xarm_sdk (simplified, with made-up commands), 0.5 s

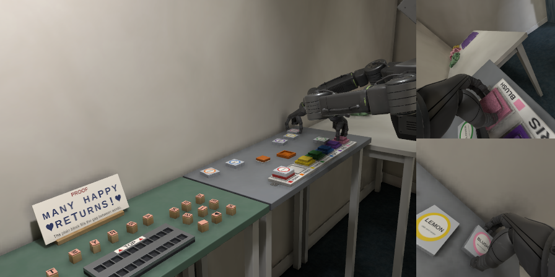R 697 -304 14, 0 0 -100, 100 -2 0, 53, tips 12 5 105, 20 70 106, 5 70 106, -8 34 56, -18 33 50. L 434 -246 38, 0 0 -100, 2 100 0, 37, tips 13 -14 104, 21 -64 106, 5 -64 105, -8 -36 47, -18 -35 42. Base. Camera -230 1364 555, 64 -71 -29, -75 -66 -5
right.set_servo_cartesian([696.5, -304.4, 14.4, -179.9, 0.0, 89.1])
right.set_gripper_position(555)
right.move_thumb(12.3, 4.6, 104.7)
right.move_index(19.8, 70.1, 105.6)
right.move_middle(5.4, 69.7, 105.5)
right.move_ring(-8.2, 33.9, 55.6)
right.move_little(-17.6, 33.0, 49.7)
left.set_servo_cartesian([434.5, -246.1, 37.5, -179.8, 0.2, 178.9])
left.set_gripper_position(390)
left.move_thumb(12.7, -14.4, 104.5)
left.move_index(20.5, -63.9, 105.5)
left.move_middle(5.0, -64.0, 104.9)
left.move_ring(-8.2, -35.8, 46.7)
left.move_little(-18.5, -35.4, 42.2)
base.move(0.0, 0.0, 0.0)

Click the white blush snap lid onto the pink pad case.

right.set_servo_cartesian([696.8, -304.5, 14.3, -179.9, 0.0, 89.1])
right.set_gripper_position(353)
right.move_thumb(15.8, 51.2, 89.8)
right.move_index(17.7, 45.4, 100.3)
right.move_middle(4.5, 45.0, 97.1)
right.move_ring(-8.2, 33.9, 51.4)
right.move_little(-16.8, 33.1, 46.2)
left.set_servo_cartesian([435.0, -245.9, 36.6, -180.1, 0.1, 178.9])
left.set_gripper_position(419)
left.move_thumb(12.7, -13.3, 104.5)
left.move_index(20.3, -66.1, 105.5)
left.move_middle(5.1, -66.1, 104.9)
left.move_ring(-8.3, -35.5, 47.0)
left.move_little(-18.1, -35.0, 42.6)
base.move(0.1, 0.0, 0.0)
